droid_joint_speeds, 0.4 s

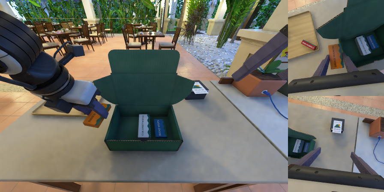R joints 119 58 -73 105 -77 109 41, 438 -279 274, 35 6 -93, 18 -98 0, 128. L joints 118 61 -88 139 -80 93 75, 355 213 128, 34 -1 -94, -5 -100 -1, 53. Torso joints 201. Base. Head 8 40. Camera 154 12 400, 76 11 -64, 14 -99 0

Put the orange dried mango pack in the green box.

[0.00, -0.01, 0.00, 0.00, 0.00, 0.00, 0.00, 0.00, 0.03, -1.01, -0.13, -0.44, -0.05, -0.04, 0.93, 0.64, -0.001, 0.000, 0.000, 0.000, 0.00, 0.00]
